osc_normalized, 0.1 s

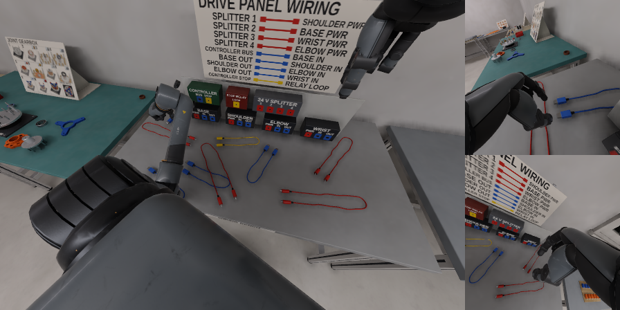R 437 26 444, 0 0 -100, 100 0 0, 16, tips 17 24 124, 26 69 125, 6 44 75, -13 40 67. L 416 646 90, 34 14 -93, 41 -91 1, 16, tips 17 -24 124, 26 -69 125, 6 -44 75, -13 -40 67. Base. Head 35 54. Camera 110 43 584, 49 34 -80, 58 -82 0

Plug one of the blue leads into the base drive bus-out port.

[0.000, 0.000, 0.000, 0.000, 0.000, 0.000, 0.66, 0.000, 0.000, 0.000, 0.000, 0.000, 0.000, 0.000, 0.000, 0.000, 0.000, 0.000, 0.000, 0.054, 0.023, -0.067, 0.012, 0.003, -0.012, 0.82, 0.000, 0.000, 0.000, 0.000, 0.000, 0.000, 0.000, 0.000, 0.000, -0.001, 0.000, -0.009, 0.000, 0.000, 0.000, 0.000, 0.000]
